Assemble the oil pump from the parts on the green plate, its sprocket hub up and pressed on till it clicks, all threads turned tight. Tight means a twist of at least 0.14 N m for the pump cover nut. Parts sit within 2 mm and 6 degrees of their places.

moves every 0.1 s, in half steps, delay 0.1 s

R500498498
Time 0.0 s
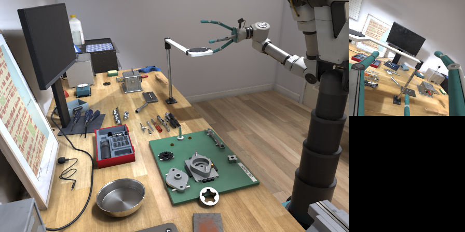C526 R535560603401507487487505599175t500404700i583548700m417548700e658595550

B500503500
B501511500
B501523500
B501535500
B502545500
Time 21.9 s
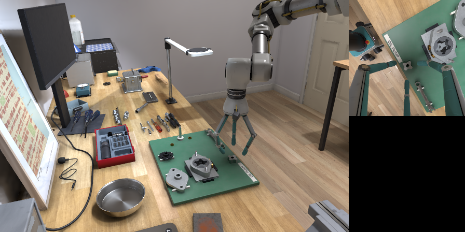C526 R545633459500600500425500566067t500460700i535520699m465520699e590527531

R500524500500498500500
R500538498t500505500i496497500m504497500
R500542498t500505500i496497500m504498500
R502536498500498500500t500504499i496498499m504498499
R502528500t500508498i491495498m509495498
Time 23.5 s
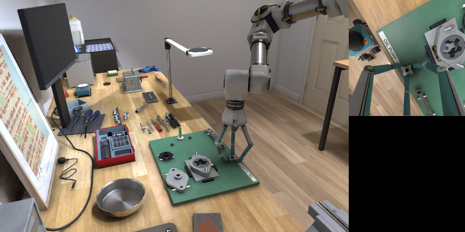C526 R544643459500600500424500565040t500474699i523513699m477514699e588532529

Rt500504500i497498500m503498500
Rt500505500i497498500m503498500
Rt500505500i497498500m503498500
Rt500501500i500500501m500500501
Rt500505498i494496498m506496498
Rt500510496i487492495m513492495
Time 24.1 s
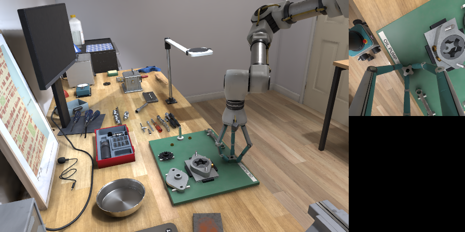C526 R544642459500600500424500565032t500479700i520512700m480512700e588532529

Rt500514495i482489493m518489493
R502488498500498502500t500513496i484490494m516490494
R502468498500492502500i487490495m514489495
R500442496500480502500i490489496m511489496
R493416495500462500500m510488496
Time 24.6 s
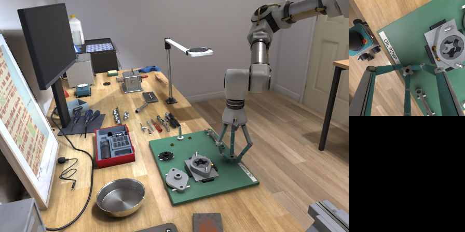C526 R544641459500600500423500564026t500479699i515511698m485512698e589531530

R470410485500440500500
R437424474500420500500
R408450463500408500500e447500457
R389474457502404500500i491488496m510488496e434508440
R389494455502410500500e433514432
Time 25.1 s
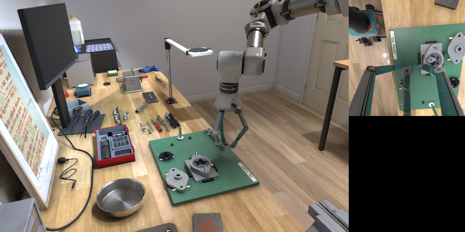C526 R535626455499600500403499525026t500479699i515511698m484511698e585527528

R400512460502424500500e439518432
R425526469500444500500i491489496m508487496
R456536482500468502500
R483532492500486502500
R498520498
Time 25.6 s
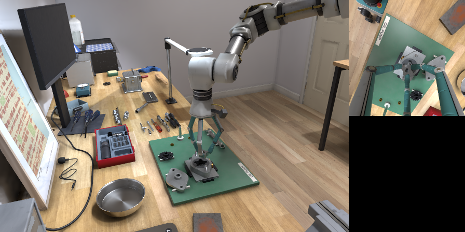C526 R515629448501600500403501474026t500478699i515510698m485510698e573531515

R502508500i493489497m508488496
hold
R504498498
Ri494489496m507487496
hold
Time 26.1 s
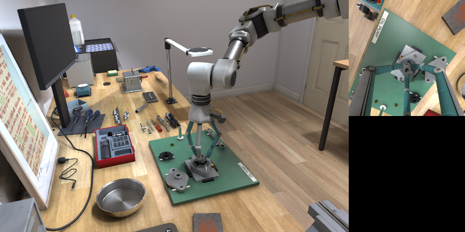C526 R515632448500600500404500473026t500478699i515509698m485510698e573532514

hold
R500502498502492496500
R498508498503486494500i496489497m506488496
R498512498503486494500
R500512500
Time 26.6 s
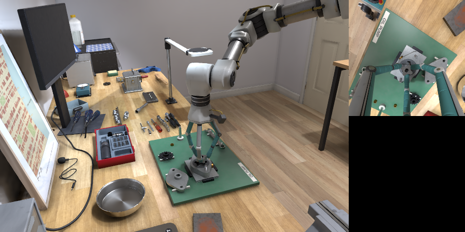C526 R515633448502600501405502469026t500477699i515509698m484509698e572533513

R504508500
R504506500
R504506498
R502506498
hold
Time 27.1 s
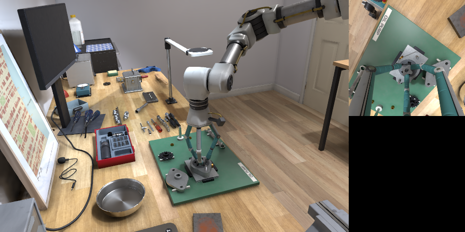C526 R515636448503600502406504466026t500477699i515509698m485509698e571534511

hold
hold
hold
Rt500508498i498494499m502494499
R502494500t500500499i500500501m501500500
Rt500499500i501501500m499500500
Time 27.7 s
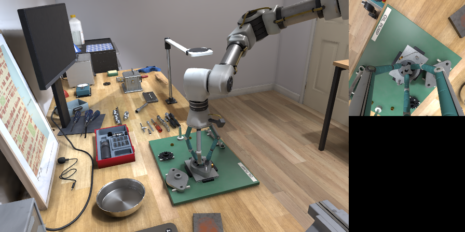C526 R515636448503600502406504466026t500476699i515509698m485509698e571534511

R502490500t500499500i501501500m498501500
R502478500t500499500i502501499m497501500
R502460502t500498500i503501500m497501500
R497442512500504500500t500495500i507504500m493504500
R489434531500510500500t500497500i507504501m493504501
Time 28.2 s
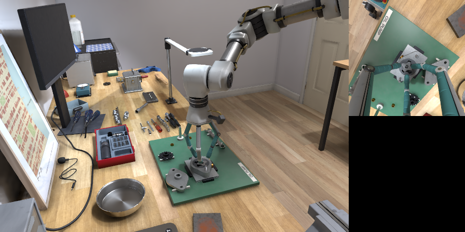C526 R514632448503600502406504466033t500473699i518511698m481511698e571533512

R480448564500520502500t500498500i506503501
R473468593500526502500i503502501
R467486614500532502500e532478543
R464494618498536502500m499501500e530478539
R464498620498540502500e527480533
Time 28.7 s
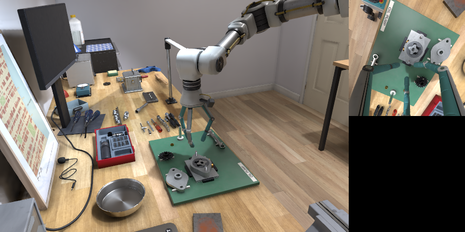C526 R509625465502600501402503482045t500470699i525515699m475514699e576528519

R464498620500540504500
R466496620500538504500
R467496616500534504500
R470496605500530502500
R475498591500524502500
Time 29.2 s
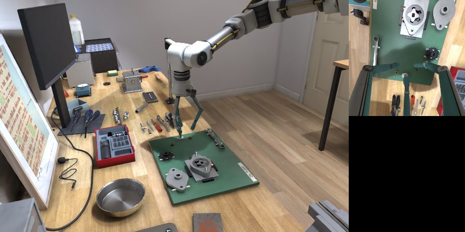C526 R501625490501600500400501510046t500470699i525515699m474515699e581524526

R481498570500516502500
R487496552500510502500
R493496529
R497496512
hold
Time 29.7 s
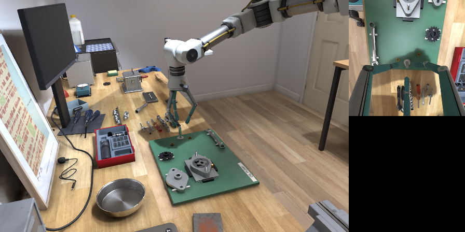C526 R497625503500600499402500520046t500470699i525515699m474515699e583524527

hold
hold
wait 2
R504502498500470500500t500505500i496497500m504498500
R504508498500442500500t500511500i491495500m509495500
R504512498500420500500t500503499i496497499m504498499e493504493
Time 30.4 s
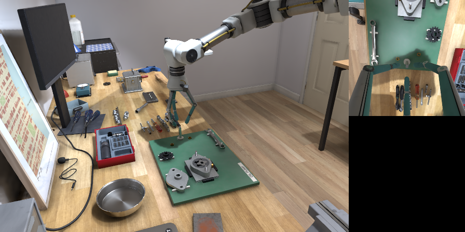C526 R497625503500600500401500512041t500473699i523513699m476514699e583524527

R504512498500412500500t500506499i491495498m509495498e493504493
R504510498500410500500t500502500i498499500m502499500e493504493
R504508498502410500500t500502500i498499500e493504493
R504508498502410502500t500505499i494497499m506497499e491506493
R502508498500410502500t500499501i501500501m499500501e491504493
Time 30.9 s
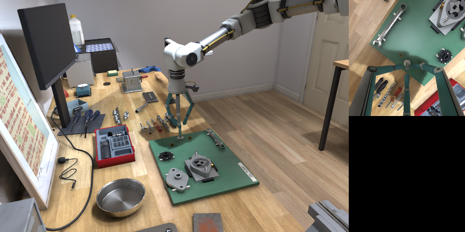C526 R497628503500600500413500450026t500480699i516509699m483510699e582524526

R504510498500410500500t500503500i496498499m504498499
R504510500500412500500t500498501i504502501m497501501
R504514498500416500500
R504520500500426500500m498501501
R502526498500450500500
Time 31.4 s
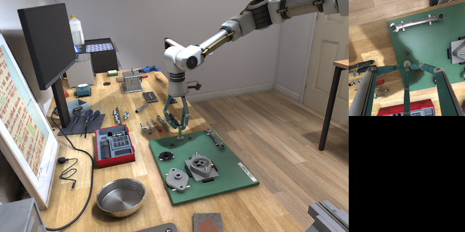C526 R497631503500600500461500408024t500481699i516509699m484509699e581525525

R502526498
R502518498
hold
hold
hold
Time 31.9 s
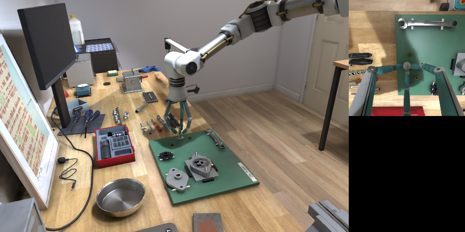C526 R497636503500600500476500403025t500481699i516509699m484509699e580527524

Rt500502500i499499500m502499500
Rt500504500i497498500m504498500
Rt500504500m504498500
Rt500504500i497498500m504498500
Rt500504500i497498500m504498500
Rt500504500i497498500m504498500
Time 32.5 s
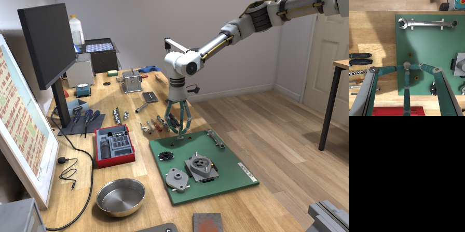C526 R497636503500600500476500403017t500485699i513507699m488507699e580527524

Rt500504500i497498500m504498500
Rt500504500i496498500m504498500
Rt500505500i500501500m499500500
Rt500503499i496498499m505497498
Rt500506497i490494496m511494495
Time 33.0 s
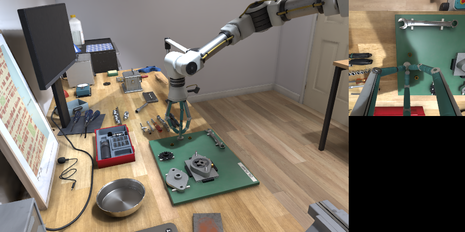C526 R497636503500600500476500403009t500490700i511506700m491506700e580527524

Ri488493495m513493495
R504494498m511494496
R504478498i489495496m511495496
R504458498t500506498m511496496
R505434489
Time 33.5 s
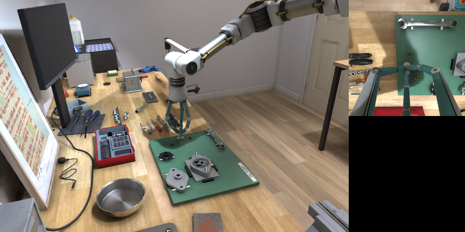C526 R497635503500600500476500403007t500491699i510505699m492504699e580527524

R510420477
R520428444
R532446414
R539470388e493496495
R542484377e487502487
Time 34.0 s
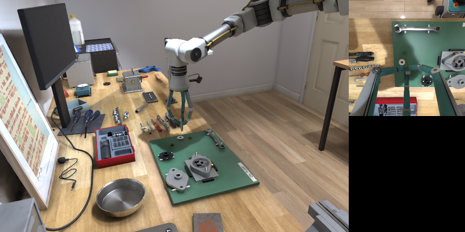C526 R499622496500600500476500403007t500491699i510505699m492504699e583522527

R544494373m511497496e480508480
R546498373e478512476
R544498375e475514472
R544496377e473516469
R539496388e473518467
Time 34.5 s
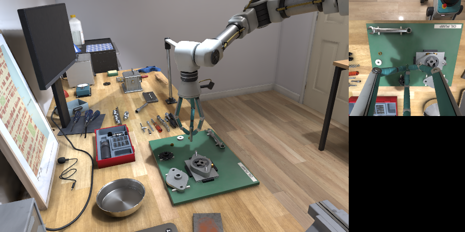C526 R508621470500600500476500403007t500491699i511505699m492505699e579524523

R536498402e475516468
R529498425
R520498444
R513496467t500505498m512498496
hold
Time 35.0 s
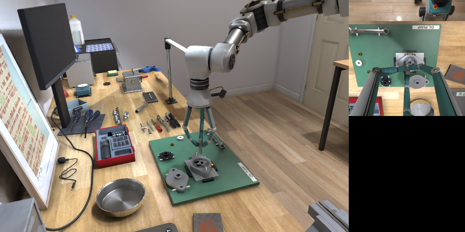C526 R514621450500600500476500403007t500491699i511505699m492505699e574527517

hold
hold
R502506500498496500500
R502514502496494498500
R500520502494490499500
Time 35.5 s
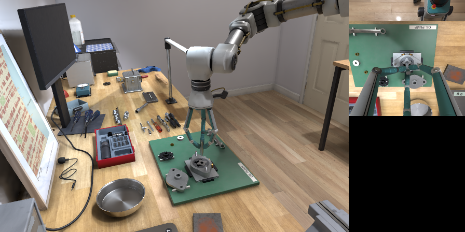C526 R515621448500600500476500403007t500492698i511506699m492505699e573527516

R500522504494490499500
R502524502
R504526500
R502524498
R502520498t500504499i488496495
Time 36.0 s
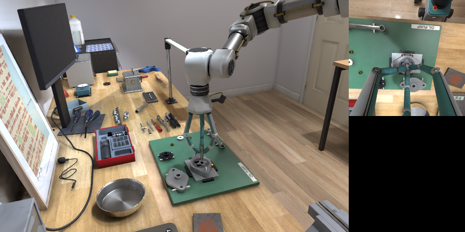C526 R515626449501600496482497402007t500492698i511506699m492505699e574529517

R502516498
R504514498
R504516500
R504518500
R502516500500506500500
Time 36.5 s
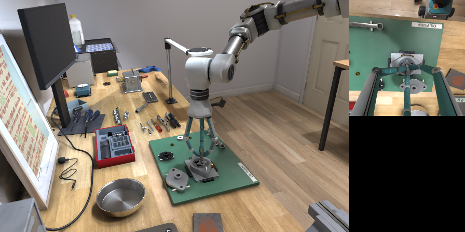C526 R514629448501600496482496402007t500492698i511506698m493505699e574530516

R502512500500512500500m509496497
Rm507497498
hold
hold
R502504498500502500500
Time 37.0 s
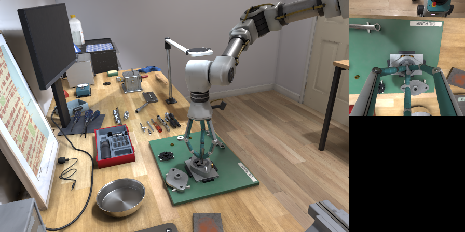C526 R514631448501600496477496403007t500491699i511507698m495505698e574531516

hold
Ri488493496m506497498
hold
R504502500500496500500
R504500502500490500500m505496499
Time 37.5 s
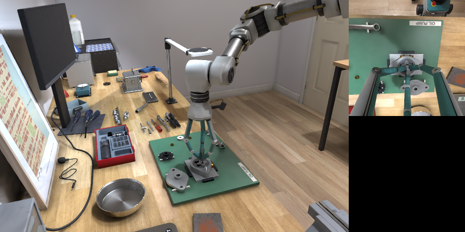C526 R514631448501600496477496403007t500491699i511507699m495505698e574531516

R504498502500488500500
hold
hold
Rt501506498i489492496m505497498
hold
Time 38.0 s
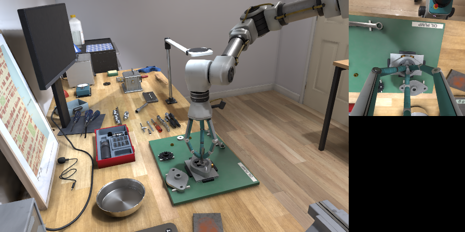C526 R515631449501600496482496402007t500490699i511507699m494505699e574531516

hold
R502502500500490500500
R502504500500484500500
R502504498500490500500
R502504498502504500500
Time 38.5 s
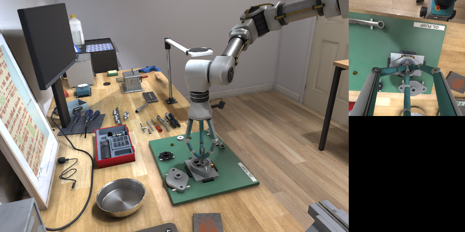C526 R515631449501600495487496401007t500490699i511506699m494504698e574531516

R502506500502514500500t501507498i490491496m504499499
R502508500500520500500
R502508500500520500500
R502508500500520500500
R502508498500510500500
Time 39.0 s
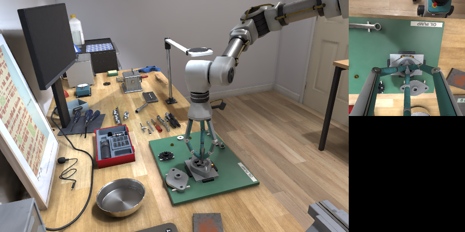C526 R515632449501600496477496403007t500490699i511505699m495505698e574531516

R502510498500500500500
Rm503497499
hold
hold
R502500500500496500500
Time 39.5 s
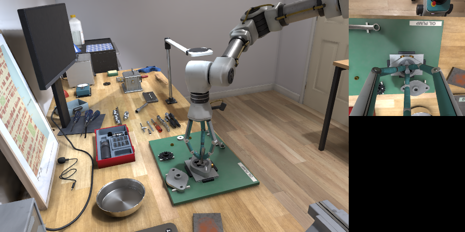C526 R515632448501600496476496403007t500490699i512505699m495504698e574532515

R502494500500492500500
R502492500
hold
Ri491493496m501498499
Rt501505498i493495497
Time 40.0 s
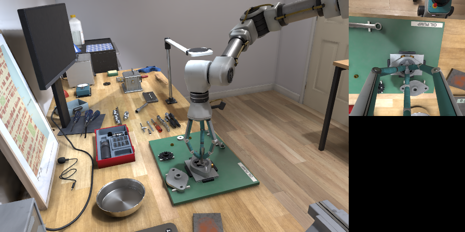C526 R514631449501600496480496402007t500490699i511505699m494504699e574531516

hold
Rt501506498i492494497
R504498500500506500500i492493497m501499500e498494500
R504500500500518500500
R502502500500518500500
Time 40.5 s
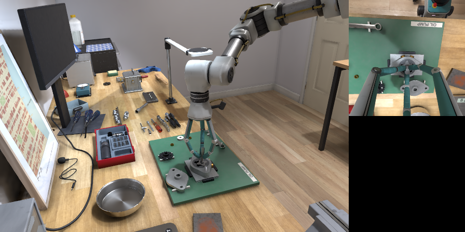C526 R515631449501600496478496403007t500490699i511506699m493504699e574531516

R502502498500506500500
R502500498500492500500
R502500498500484500500
R502500498500482500500
R502500498500480500500
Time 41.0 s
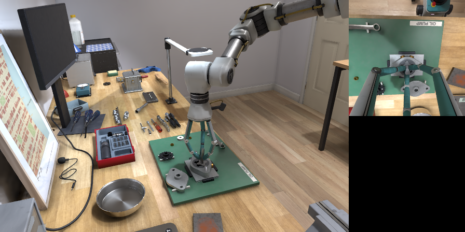C526 R515632449501600495478496403008t500490699i511506699m493504699e574531516

R502500498500490500500
R504500498500506500500
R504500498500516502500
R504500498500514502500
hold
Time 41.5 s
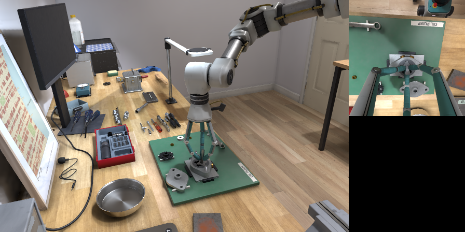C526 R515633448501600495478496402008t500490699i511506699m493504699e574531515

hold
hold
hold
R502498498
R502500498
hold
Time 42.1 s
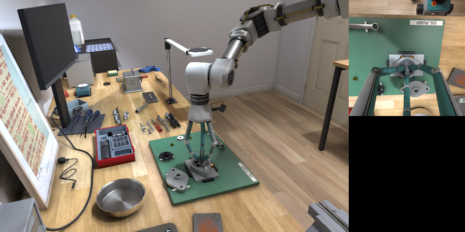C526 R514633448501600495477496403008t500490699i511506699m493504699e574532515

R502502498
R504502500
R504504500
R502506500
R502508500
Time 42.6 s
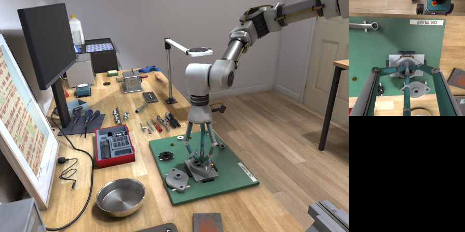C526 R514634448501600495477496403008t500490699i511506699m493504699e574532515

R502510500
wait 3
Rt500505499i495494498
R502496498t500502500i498498500m501500500
Rt500499500i501500500m499500500
R504492498t500498500i501501500m499501500
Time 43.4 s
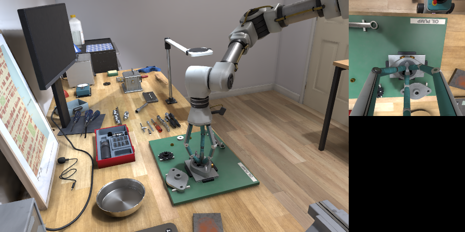C526 R514636448501600495477496403008t500490699i511506699m493505699e574533515

R504482498502500500500t500498500i501501500m498501500
R502470498t500498500i502501500m497502500
R500454496504500502500t500495500i505503500m493504500
R495446492506500501500t500489500i510505500m489506500
R491446489506500501500t500489500m489506500
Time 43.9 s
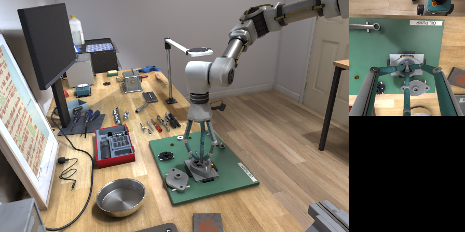C526 R514631448501600497477497403019t500484699i515509699m487508699e574532515

R489454487506500501500i505503500
R493470489i501501500
hold
hold
hold
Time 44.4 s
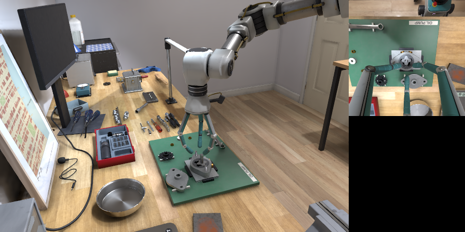C526 R512624447500600500477500403038t500475699i522513700m478513699e572530514

hold
R487498487
R467498473e475502466
R443500455
R428502443
R426508441
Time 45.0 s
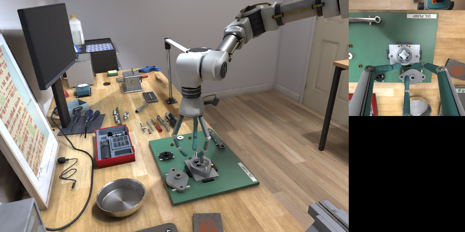C526 R506624442500600500477500403038t500475699i522513700m478513699e568530509

R432514444
R454524462
R476530478
R493524493
R502512500
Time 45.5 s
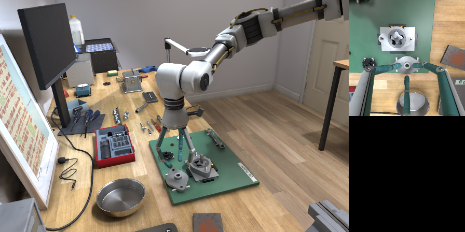C526 R494629433501600500476500403038t500475699i522513700m478513699e561534494

R504502500
hold
hold
R502512500
R502524498
R502538498
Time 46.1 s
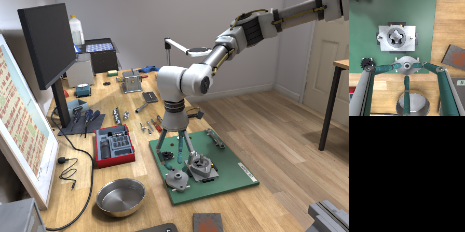C526 R494631433500600500477500403038t500475699i522513700m478513699e561535493

R502540498
R502536498
R504528500
hold
hold
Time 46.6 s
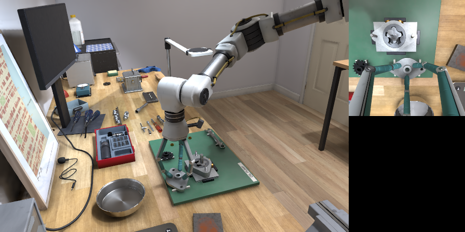C526 R494639433500600500477500403038t500475699i522513700m478513699e561539491

R502498498
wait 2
Rt500505500i496498500m504498500
hold
Rt500505500i496498500m504497500
Rt500505500i496497500m504497500
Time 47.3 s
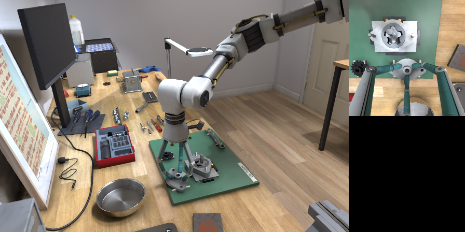C526 R494640433500600500477500403031t500479699i519511699m481511699e561539490

Rt500505500i496497500m504498500
Rt500505500i496498500m504498500
Rt500501500i499500500m501499500
Rt500507498i491495497m509494497
Rt500513495i483490493m517490493
Rt500517494i479487491m522487491
